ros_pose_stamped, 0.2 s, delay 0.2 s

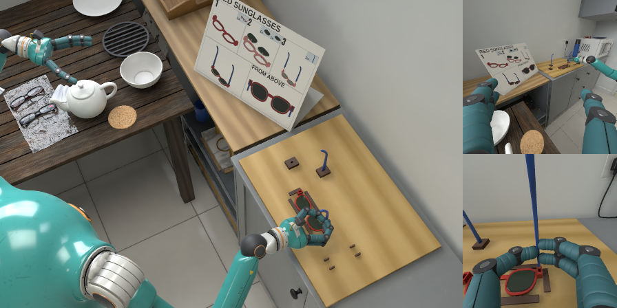R 537 -566 885, 81 -54 -24, -55 -83 1, 0, tips 0 -11 129, 12 5 130, -12 5 130. L 541 274 1068, 38 -90 -20, -93 -37 -5, 126, tips 0 75 145, 12 -74 147, -12 -74 147. Base. Camera -131 -727 2322, 43 30 -85, 53 -85 -3
right_pose: {position: {x: 0.5369, y: -0.5662, z: 0.8848}, orientation: {x: 0.755, y: -0.222, z: 0.589, w: 0.183}}
right_gripper: {position: 0.0000}
right_thumb: {thumb_x: 0.0000, thumb_y: -0.0108, thumb_z: 0.1292}
right_index: {index_x: 0.0115, index_y: 0.0050, index_z: 0.1302}
right_middle: {middle_x: -0.0115, middle_y: 0.0051, middle_z: 0.1299}
left_pose: {position: {x: 0.5414, y: 0.2738, z: 1.0678}, orientation: {x: 0.635, y: -0.446, z: 0.533, w: 0.338}}
left_gripper: {position: 0.1261}
left_thumb: {thumb_x: 0.0000, thumb_y: 0.0751, thumb_z: 0.1454}
left_index: {index_x: 0.0115, index_y: -0.0741, index_z: 0.1465}
left_middle: {middle_x: -0.0115, middle_y: -0.0741, middle_z: 0.1465}
base: {forward: 0.0000, left: 0.0000, turn_left: 0.000}

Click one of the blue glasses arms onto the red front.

right_pose: {position: {x: 0.5371, y: -0.5669, z: 0.8813}, orientation: {x: 0.756, y: -0.219, z: 0.590, w: 0.181}}
right_thumb: {thumb_x: 0.0000, thumb_y: 0.0062, thumb_z: 0.1154}
right_index: {index_x: 0.0115, index_y: -0.0097, index_z: 0.1205}
right_middle: {middle_x: -0.0115, middle_y: -0.0089, middle_z: 0.1201}
left_pose: {position: {x: 0.5412, y: 0.2738, z: 1.0676}, orientation: {x: 0.635, y: -0.446, z: 0.533, w: 0.338}}
